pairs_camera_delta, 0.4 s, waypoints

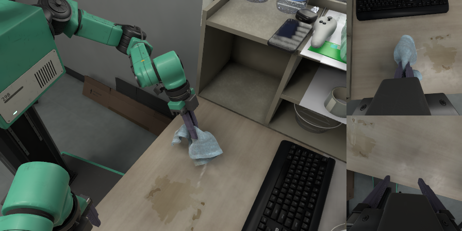R -178 252 518, -1 66 75, -37 70 -62, 80. L 67 53 798, 34 79 51, -54 61 -58, 6. Camera 739, 0 -66 -75

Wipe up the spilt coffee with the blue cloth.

R: position x=+0 y=+0 z=+0 rotation rx=+0.0 ry=+0.0 rz=+0.0 | L: position x=+3 y=+15 z=-4 rotation rx=-1.0 ry=+1.3 rz=+0.8 grip=-1
